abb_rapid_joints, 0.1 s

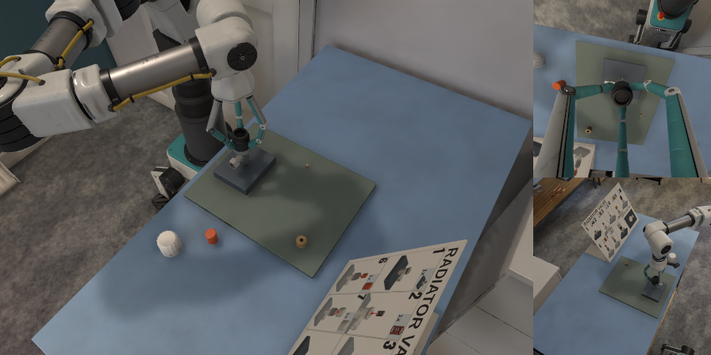R joints 103 67 -88 122 -84 96 166, 407 -243 119, 0 0 -100, 36 93 0, 32, tips 0 -22 199, 19 12 199, -20 12 199. Torso joints 266. Base. Camera 817 -673 779, -37 46 -81, 82 57 -5
MoveAbsJ [103.3,67.4,-88.2,121.9,-83.7,95.9,165.7], vmax, fine, tool0;
g_MoveTo 32.4;
Set_thumb [0.0,-22.4,198.8];
Set_index [18.9,11.6,198.9];
Set_middle [-19.7,12.4,199.2];
Set_torso [265.9];
Set_base [0.0,0.0,0.0];

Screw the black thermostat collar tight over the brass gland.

MoveAbsJ [103.3,67.3,-88.2,121.8,-83.6,96.0,165.8], vmax, fine, tool0;
g_MoveTo 17.5;
Set_thumb [0.0,-2.4,192.2];
Set_index [-7.7,-1.4,187.9];
Set_middle [6.8,-3.7,188.2];
Set_base [0.0,0.1,0.0];
